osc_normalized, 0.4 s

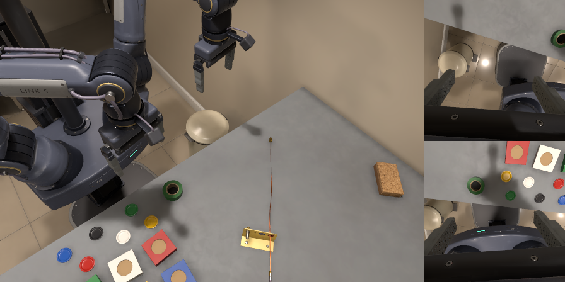R 378 -14 299, 0 0 -100, 0 -100 0, 110. L 343 290 300, 0 0 -100, 0 -100 0, 110. Base. Camera 730 -191 851, -37 45 -81, 76 65 1

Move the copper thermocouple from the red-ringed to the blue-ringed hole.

[-0.009, -0.009, 0.003, 0.000, 0.000, 0.000, -1.00, -0.010, -0.009, 0.005, 0.000, 0.000, 0.000, -1.00, 0.159, 0.103, -0.046]
